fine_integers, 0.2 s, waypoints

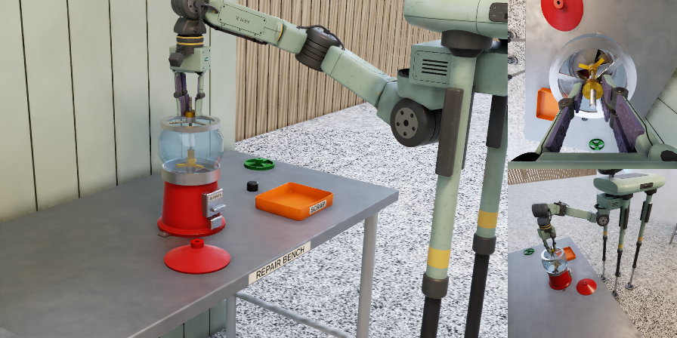R 716 229 299, 0 0 -100, 96 28 0, 27. Base. Camera -368 1381 645, 58 -75 -30, -79 -62 2
71646,22874,29888,18885,25086,-43,2718,0,0,0

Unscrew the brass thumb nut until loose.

71832,22957,29884,11951,29026,-33,44,-7,-3,1
